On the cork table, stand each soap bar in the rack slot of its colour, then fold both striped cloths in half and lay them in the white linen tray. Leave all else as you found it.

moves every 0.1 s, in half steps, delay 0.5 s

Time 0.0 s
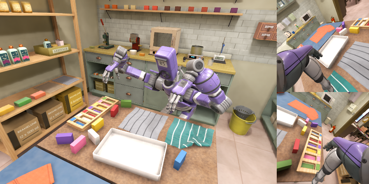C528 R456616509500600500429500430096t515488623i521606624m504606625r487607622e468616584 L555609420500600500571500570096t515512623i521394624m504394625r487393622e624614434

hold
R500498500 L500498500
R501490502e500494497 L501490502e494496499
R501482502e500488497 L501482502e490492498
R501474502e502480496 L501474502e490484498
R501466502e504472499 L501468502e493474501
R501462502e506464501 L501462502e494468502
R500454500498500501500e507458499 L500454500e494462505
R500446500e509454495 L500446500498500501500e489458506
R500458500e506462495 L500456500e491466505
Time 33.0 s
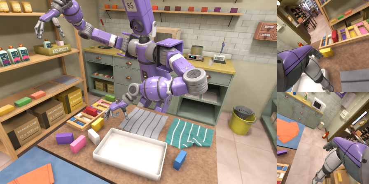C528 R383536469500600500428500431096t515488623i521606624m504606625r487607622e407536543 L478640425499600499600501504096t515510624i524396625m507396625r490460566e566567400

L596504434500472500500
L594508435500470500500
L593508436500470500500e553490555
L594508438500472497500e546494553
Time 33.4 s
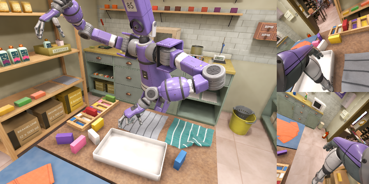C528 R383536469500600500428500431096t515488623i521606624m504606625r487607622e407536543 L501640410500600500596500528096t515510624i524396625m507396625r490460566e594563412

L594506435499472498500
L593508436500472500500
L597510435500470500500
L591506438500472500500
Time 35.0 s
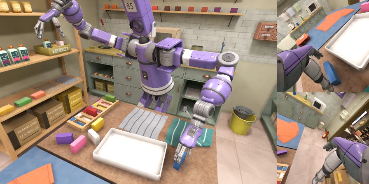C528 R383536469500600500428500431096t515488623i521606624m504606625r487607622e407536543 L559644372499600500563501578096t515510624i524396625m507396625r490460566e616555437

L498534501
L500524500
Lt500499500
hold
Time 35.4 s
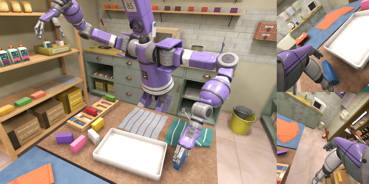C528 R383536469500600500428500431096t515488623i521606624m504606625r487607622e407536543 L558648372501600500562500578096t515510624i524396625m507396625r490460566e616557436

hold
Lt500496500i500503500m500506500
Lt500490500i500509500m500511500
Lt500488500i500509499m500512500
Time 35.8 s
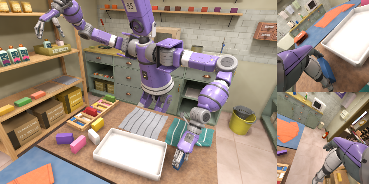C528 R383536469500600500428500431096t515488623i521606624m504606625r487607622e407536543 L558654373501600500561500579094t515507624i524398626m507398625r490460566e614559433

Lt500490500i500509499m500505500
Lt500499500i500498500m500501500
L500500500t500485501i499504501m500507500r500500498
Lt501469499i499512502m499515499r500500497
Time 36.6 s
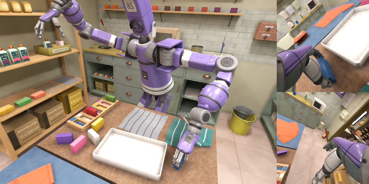C528 R383536469500600500428500431096t515488623i521606624m504606625r487607622e407536543 L558654373501600500561500579078t515499624i524406625m507407625r490460566e614559433

Lr500500497
Li499519500
Lr500499497
hold
L500496500
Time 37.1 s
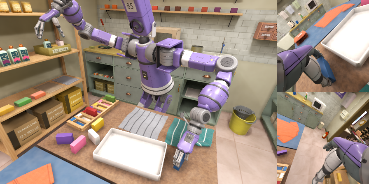C528 R383536469500600500428500431096t515488623i521606624m504606625r487607622e407536543 L558654373501600500561500579074t515496625i524407626m506407625r490460562e614559433

L500484500r500499498
L491462505500502500500
L473438512500508500500
L448424522500514500500r499498499e510484515
L422432534500522500500e503496503
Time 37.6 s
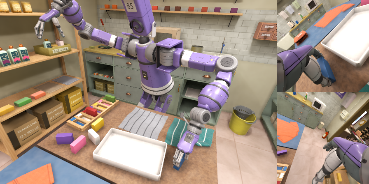C528 R383536469500600500428500431096t515488623i521606624m504606625r487607622e407536543 L558654373501600500561500579074t515496625i524408626m506407625r490459558e614559433

L404452541500528500500e488508482
L396480547502530499500
L392492548501530502500
L395498548501530502500
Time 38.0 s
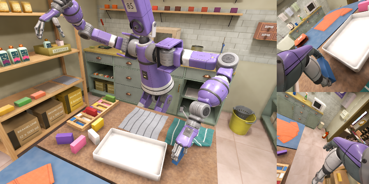C528 R383536469500600500428500431096t515488623i521606624m504606625r487607622e407535543 L552642375501600500566500575074t515496625i524408626m507408625r490458556e616556436

L396500547500530500500
L395500545500528500500
L392500548501530502500
L395500545501530502500
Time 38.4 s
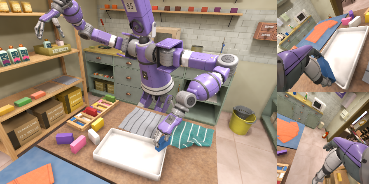C528 R383536469500600500428500431096t515488623i521606624m504606625r487607622e407536542 L533636383501600500579499562074t515496625i524408626m507408625r489456555e614557432

L395500548500530500500e415514441
L393500550500530500500
L396498544498530501500
L396502547501530502500
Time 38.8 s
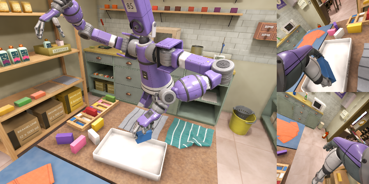C528 R383536469500600500428500431096t515488623i521606624m504606625r487607622e407536542 L508636395501600500591499541074t515496625i524408626m507408625r489456555e599562416

L395498545501528502500e397508466
L396500547500528500500e390504474
L393498547498530501500e387506482
L396498544500530503500e390506492
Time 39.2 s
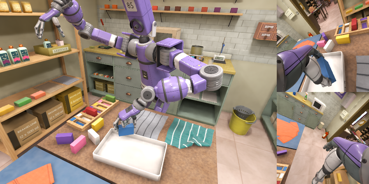C528 R383536469500600500428500431096t515488623i521606624m504606625r487607622e407536543 L485636405501600500598499519074t515496625i524408626m507408625r489456555e580565404

L393500547501530502500e386506501
L393498547501530502500e386504509
L396500547500530500500
L396500547498530501500
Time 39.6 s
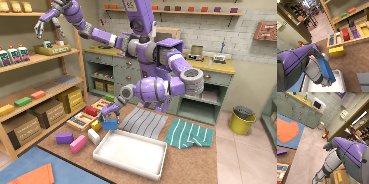C528 R383536469500600500428500431096t515488623i521606624m504606625r487607622e407535543 L465636414501600500600499500074t515496625i524408626m507408625r489456555e562567399

L399506544500528503500
L404522543501526502500
L420530535500522500500
L451528522498514501500
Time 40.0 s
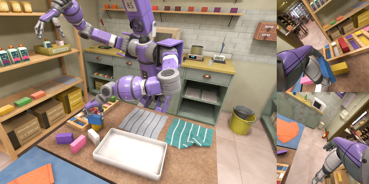C528 R383536469500600500428500431096t515488623i521606624m504606625r487607622e407536543 L439636425501600500597499474074t515496625i524408626m507408625r489456555e531568400

L478520511
L494508502498502501500
hold
hold
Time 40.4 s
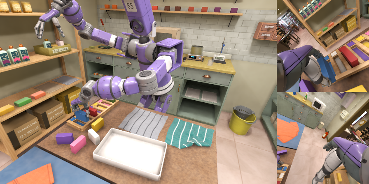C528 R383536469500600500428500431096t515488623i521606624m504606625r487607622e407536543 L419640434501600501590499456074t515496625i524408626m507408625r489456555e510575409

hold
L503506497e500496500
L503514497500498500500
L502520499
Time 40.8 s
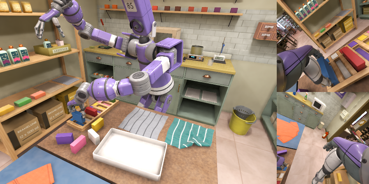C528 R383536469500600500428500431096t515488623i521606624m504606625r487607622e407536543 L416643436501600500588499453074t515496625i524408626m507408625r489456555e506577412

L502526499
L502524499
L500518500
L500514500
L500508500t503460494
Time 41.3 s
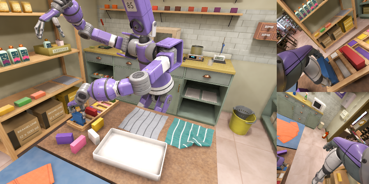C528 R383535469500600500428500431096t515488623i521606624m504606625r487607622e407535543 L416644435501600500588499453074t515496625i524408626m507408625r489456555e506577412

hold
hold
hold
Lt501479499i499509500m500511499
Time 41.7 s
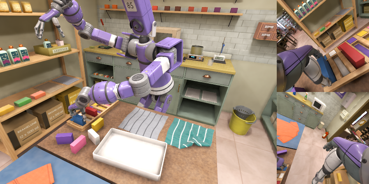C528 R383536469500600500428500431096t515488623i521606624m504606625r487607622e407536543 L416650435501600500589499454074t515496625i524408626m507408625r489456555e506580413

Lt499500500i500501500m500501500
Lt500501500i500499500m500499500
Lt500501500i500498500m500498500
Lt500501500i500498500m500498500
Lt500501500i500497500m500497500
Lt500503500i500497500m500497500
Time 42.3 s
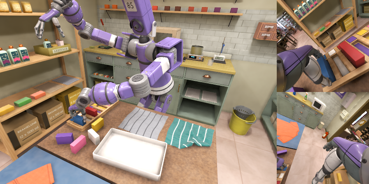C528 R383536469500600500428500431096t515488623i521606624m504606625r487607622e407536543 L416650435501600500589499454075t516497625i524407626m507407625r489456555e506581414

Lt500504500m500497500r500501502
Li499500500r501502506
Lt500502500i500500499r501503506
L500494500t500506500i500495500m500495500r501502507
L500484500t500506499i500496500m500494500r500501505
L499468496500498500500i500496500
L498452491500496500500i500499500r500500502
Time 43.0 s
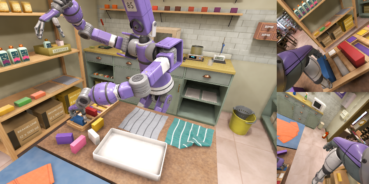C528 R383536469500600500428500431096t515488623i521606624m504606625r487607622e407536543 L416650435501600500589499454086t515503625i524402626m507402625r489457556e506581414

L494454474500486500500
L487472443500470500500e505474491
L481490417500458500500e501480494
L478496401501450502500e496488498
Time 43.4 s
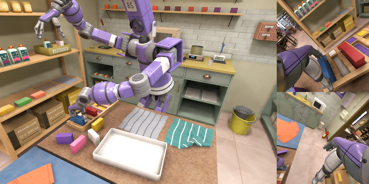C528 R383536469500600500428500431096t515488623i521606624m504606625r487607622e407536543 L416649435501600500589499454096t515509624i524397625m507398625r490460564e506580413

L478504401501450502500e489496506
L475512401498450501500e480500514
L482520424498460501500
L488520451498474501500
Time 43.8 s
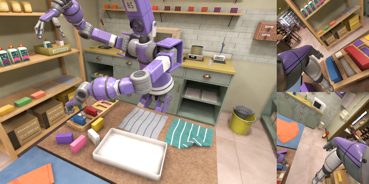C528 R383536469500600500428500431096t515488623i521606624m504606625r487607622e407536543 L415640429501600500593499464096t515510624i524398626m507396625r490460566e507574411

L494516477500486500500
hold
L499502498
L500500500
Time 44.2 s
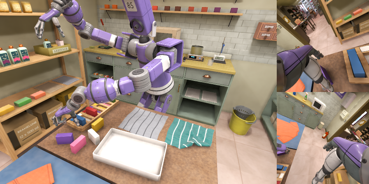C528 R383536469500600500428500431096t515488623i521606624m504606625r487607622e407536543 L409642405500600500600500505096t515510624i524398626m507396625r490460566e504574413

hold
L500506500
L498516501
L497530503498500501500
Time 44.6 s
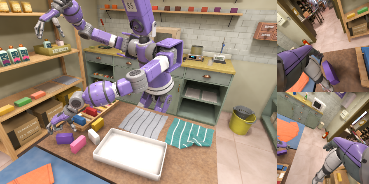C528 R383536469500600500428500431096t515488623i521606624m504606625r487607622e407536543 L408644401500600501599500514096t515510624i524398626m507396625r490460566e503575414

L497540503
L499538498t500496501m500501500
L498530501t500491502i500501500m500503500r500500499
L500516500t500497501i500499500m500501500r500500501
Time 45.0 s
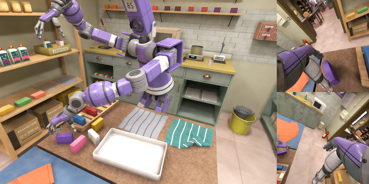C528 R383536469500600500428500431096t515488623i521606624m504606625r487607622e407536543 L408646401500600500599500514096t515510624i524398626m507396625r490460566e502576415

Lt500501500i500500499m500502500
L500502500499500498500i500497499r500500501
L500500500t500499500i500498499m500503500
Lt500492500i500495499m500508500
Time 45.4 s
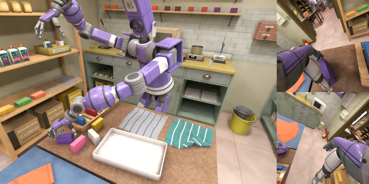C528 R383536469500600500428500431096t515488623i521606624m504606625r487607622e407536543 L408653401499600500599501514096t515508624i524398626m507396625r490460566e501580417

Lt500489500m500512500
Lt500490500m500512500
Lt500496501i500503501m500503500
Lt500481501i500512503m500509500r500500497
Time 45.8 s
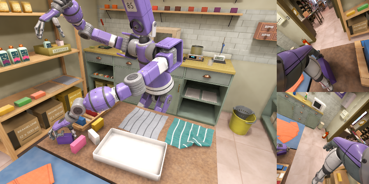C528 R383536469500600500428500431096t515488623i521606624m504606625r487607622e407536543 L408654401500600499599500514093t515508624i523401626m507399625r490460566e500581418

Lt501465498i499519503m499515498
Lt502461495i499519502m499519497r500500497
Lt502462495m499521497r500500497
Lt502462495i500513501r500500497
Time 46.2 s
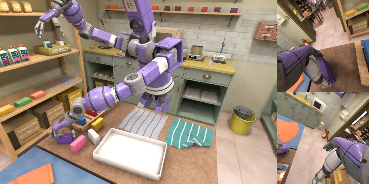C528 R383536469500600500428500431096t515488623i521606624m504606625r487607622e407536543 L408654401500600499599500514082t515499625i523397625m507408625r490460566e500581418

Lm500521497r500500497
Lr500500497
hold
Lr500499497
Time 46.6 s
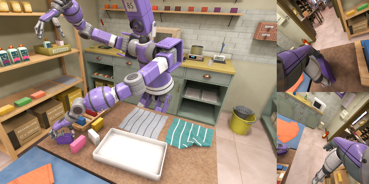C528 R383536469500600500428500431096t515488623i521606624m504606625r487607622e407536543 L408654401500600499599500514075t515496625i523406627m506407625r490460563e500581418

hold
L500498500
L500490500r499499499
L500476500
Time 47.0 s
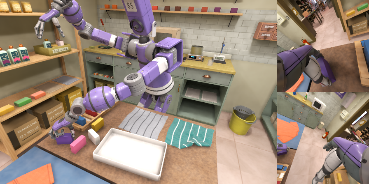C528 R383536469500600500428500431096t515488623i521606624m504606625r487607622e407536543 L408654401500600499599500514074t515496625i523406627m506407625r490459559e500581418

L502448506501502502500
L507426515500504500500e521448469
L517416543500512500500e532436463
L529422572500518500500e539440463
